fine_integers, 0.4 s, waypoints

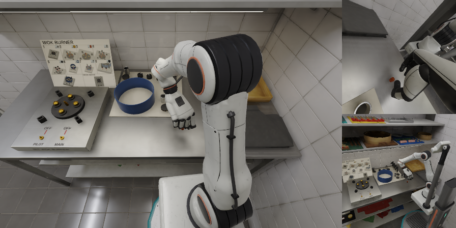R 444 46 62, 0 0 -100, -87 -50 0, 21, tips 24 37 155, 24 97 156, 9 62 105, -14 58 93, -30 56 84. Base. Camera 16 150 711, 60 -6 -80, -10 -100 0
44446,4624,6221,27183,-15722,-23,2145,2407,3655,15458,2377,9681,15624,899,6178,10498,-1366,5759,9326,-2998,5581,8443,0,0,0

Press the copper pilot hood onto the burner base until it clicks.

44413,4648,6200,27182,-15735,-49,9641,2458,-492,17738,2873,14093,17878,703,11467,17200,-1368,5757,9331,-3045,5592,8370,-1,4,-2
